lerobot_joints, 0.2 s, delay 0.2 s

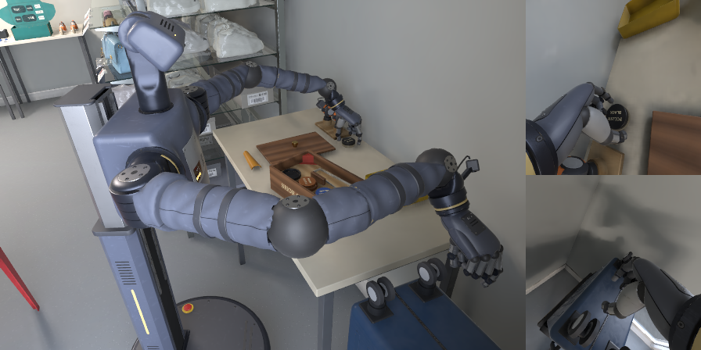R joints 97 30 -99 67 -119 88 -89, 700 -281 147, 0 0 -100, 60 -80 0, 30, tips 15 16 124, 15 78 126, 6 44 74, -10 40 66, -22 39 60. L joints 90 66 -111 57 133 -47 -56, 596 528 23, 0 0 -100, -88 48 0, 43, tips 15 -7 124, 15 -87 126, 6 -43 74, -10 -40 66, -22 -39 60. Torso joints 633. Base. Camera 352 -819 727, -7 84 -53, 100 4 -6
{"right_j1.pos": 97.5, "right_j2.pos": 30.0, "right_j3.pos": -98.7, "right_j4.pos": 66.9, "right_j5.pos": -119.2, "right_j6.pos": 88.2, "right_j7.pos": -89.0, "right_grip.pos": 31, "right_thumb_x.pos": 14.9, "right_thumb_y.pos": 15.9, "right_thumb_z.pos": 124.3, "right_index_x.pos": 15.3, "right_index_y.pos": 78.0, "right_index_z.pos": 125.7, "right_middle_x.pos": 6.1, "right_middle_y.pos": 43.7, "right_middle_z.pos": 74.1, "right_ring_x.pos": -9.9, "right_ring_y.pos": 39.9, "right_ring_z.pos": 66.0, "right_little_x.pos": -21.5, "right_little_y.pos": 38.7, "right_little_z.pos": 59.9, "left_j1.pos": 89.9, "left_j2.pos": 65.7, "left_j3.pos": -110.6, "left_j4.pos": 57.0, "left_j5.pos": 133.2, "left_j6.pos": -47.0, "left_j7.pos": -55.8, "left_grip.pos": 45, "left_thumb_x.pos": 14.8, "left_thumb_y.pos": -7.2, "left_thumb_z.pos": 124.4, "left_index_x.pos": 14.6, "left_index_y.pos": -86.8, "left_index_z.pos": 125.5, "left_middle_x.pos": 6.1, "left_middle_y.pos": -43.2, "left_middle_z.pos": 73.9, "left_ring_x.pos": -9.8, "left_ring_y.pos": -40.4, "left_ring_z.pos": 65.8, "left_little_x.pos": -21.6, "left_little_y.pos": -39.2, "left_little_z.pos": 59.8, "t1.pos": 633.4, "forward.pos": 0.0, "left.pos": 0.0, "turn_left.pos": 0.0}

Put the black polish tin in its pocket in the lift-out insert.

{"right_j1.pos": 97.5, "right_j2.pos": 30.0, "right_j3.pos": -98.6, "right_j4.pos": 66.9, "right_j5.pos": -119.2, "right_j6.pos": 88.3, "right_j7.pos": -89.0, "right_grip.pos": 32, "right_thumb_x.pos": 15.0, "right_thumb_y.pos": 16.3, "right_thumb_z.pos": 124.3, "right_index_x.pos": 15.3, "right_index_y.pos": 78.0, "right_index_z.pos": 125.7, "right_middle_x.pos": 6.1, "right_middle_y.pos": 43.8, "right_middle_z.pos": 74.2, "right_ring_x.pos": -9.9, "right_ring_y.pos": 40.0, "right_ring_z.pos": 66.1, "right_little_x.pos": -21.3, "right_little_y.pos": 38.7, "right_little_z.pos": 59.9, "left_j1.pos": 89.9, "left_j2.pos": 65.8, "left_j3.pos": -110.6, "left_j4.pos": 57.1, "left_j5.pos": 133.1, "left_j6.pos": -47.0, "left_j7.pos": -55.7, "left_grip.pos": 38, "left_thumb_x.pos": 14.8, "left_thumb_y.pos": -12.1, "left_thumb_z.pos": 124.4, "left_index_x.pos": 14.6, "left_index_y.pos": -82.8, "left_index_z.pos": 125.5, "left_middle_x.pos": 6.1, "left_middle_y.pos": -43.2, "left_middle_z.pos": 74.0, "left_ring_x.pos": -9.9, "left_ring_y.pos": -40.4, "left_ring_z.pos": 65.9, "left_little_x.pos": -21.4, "left_little_y.pos": -39.2, "left_little_z.pos": 59.8, "t1.pos": 633.4, "forward.pos": 0.0, "left.pos": 0.0, "turn_left.pos": 0.0}
